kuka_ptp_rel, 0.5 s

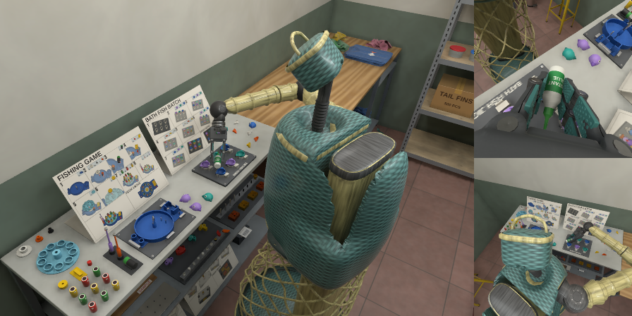R joints 80 39 92 117 -63 -71 114, 517 43 93, -48 43 -76, 67 74 0, 29. Torso joints 621. Camera -512 903 1137, 57 -55 -61, -67 -74 3

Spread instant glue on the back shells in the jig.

PTP_REL {A1 10.02, A2 -13.22, A3 -6.60, A4 4.33, A5 -17.04, A6 -7.72, A7 5.25}
GRIP(0.2)
SET_torso({t1 1.5})
